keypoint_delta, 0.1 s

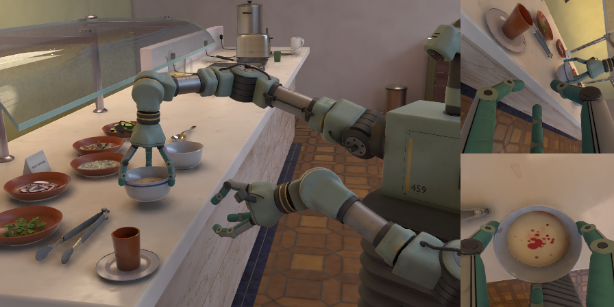R -232 475 1345, -8 100 2, 81 6 59, 130, tips 0 -74 147, 63 37 147, -62 36 147. L -25 460 1043, -79 41 46, -35 -91 20, 50, tips 0 33 147, 28 -16 146, -28 -17 147. Camera 557, -1 30 96, 100 2 0

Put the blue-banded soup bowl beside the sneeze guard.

R494503539512501510488499492t500514502i481490503m520488503 L500500500499496501503504499t500500500i500500500m500500500
